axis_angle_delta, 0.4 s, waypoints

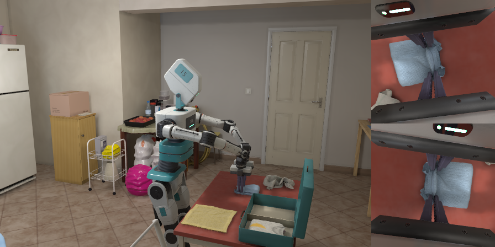R 513 -64 24, 0 7 -100, 100 -1 0, 7. L 509 39 25, 0 -7 -100, -100 1 0, 7. Base. Camera 860 -2086 895, -33 92 -21, 94 34 0

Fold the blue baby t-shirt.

right position: 0.4 0.0 2.3; rotation: -0.46 0.68 0.58 0.9; gripper: 0.8
left position: 0.4 0.0 2.4; rotation: 0.70 0.48 -0.53 0.8; gripper: 0.2
base: 0.0 0.0 0.0
